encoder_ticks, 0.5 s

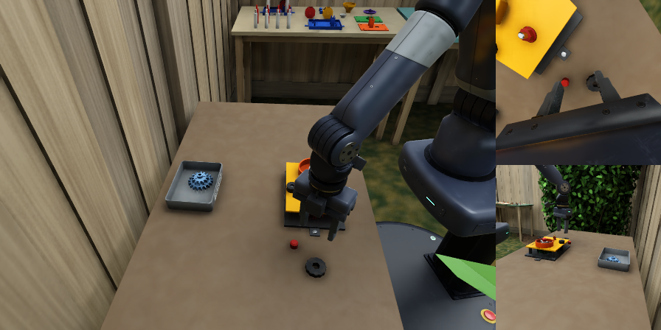R joints -19 41 94 0 45 -26, 470 138 75, 0 0 -100, -70 72 0, 55. Torso joints 449. Base. Camera 671 557 617, -10 -76 -64, -99 14 -2
1836,2515,3120,2045,2557,1757,55,449,0,0,2048

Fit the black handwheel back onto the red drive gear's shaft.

1775,2593,3047,2051,2552,1686,55,449,0,0,2048
